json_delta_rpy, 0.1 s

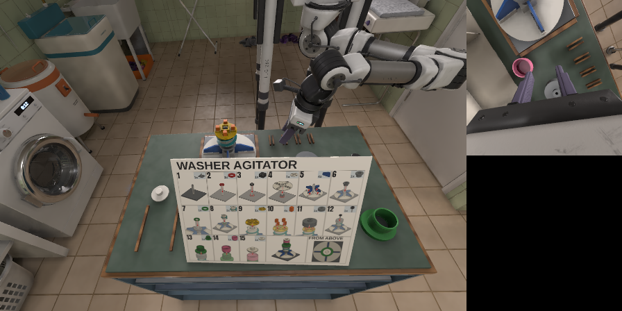R 550 -141 160, -9 -30 -95, -95 30 0, 42. Base. Camera 996 -269 627, -62 -5 -78, 0 100 -7

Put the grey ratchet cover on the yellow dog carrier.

{"arm": {"position": {"x": 4.4, "y": 20.2, "z": -10.4}, "rotation": {"roll": -2.1, "pitch": 1.1, "yaw": -2.3}}}
